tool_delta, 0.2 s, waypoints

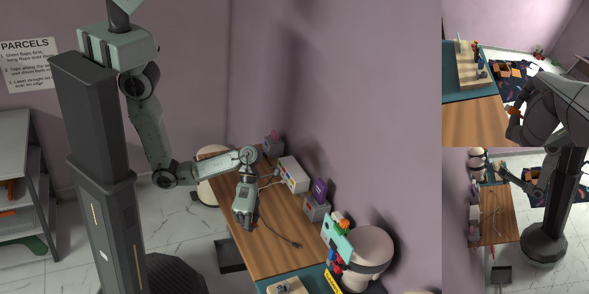R 137 1123 1010, 21 97 -15, -44 -4 -90, 5, tips 22 38 128, 25 69 131, 8 54 76, -14 52 67. Base. Camera 1244, 1 60 80, 100 -2 0

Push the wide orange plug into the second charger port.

R490469476504500482495t502510496i502490495m500499501r500500500 B500500500
